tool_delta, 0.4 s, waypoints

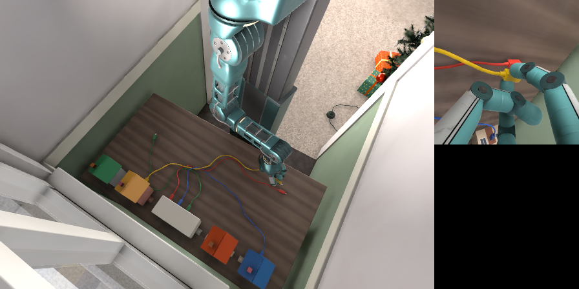R 247 1021 299, 35 88 -31, 66 -47 -59, 21, tips 0 30 106, 11 7 154, -12 7 154. Base. Camera 1083, 0 91 41, 100 1 0

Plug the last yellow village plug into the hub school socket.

R406456463494471550485t500500499i486492492m514492492 B500500500
